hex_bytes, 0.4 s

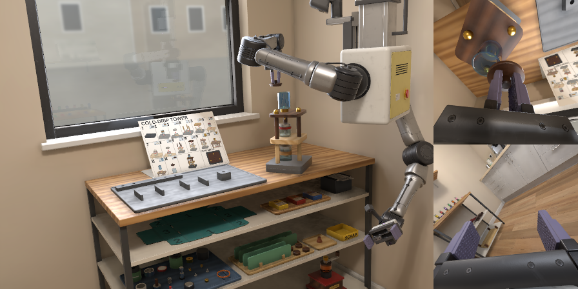R 540 662 1354, -56 -5 -82, -72 52 46, 94. L 267 118 1930, 0 100 0, -100 0 7, 14. Base. Camera 1344, -1 21 98, 100 6 0

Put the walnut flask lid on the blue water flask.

80080080080080080000079867989B8097E7816FFF800800800
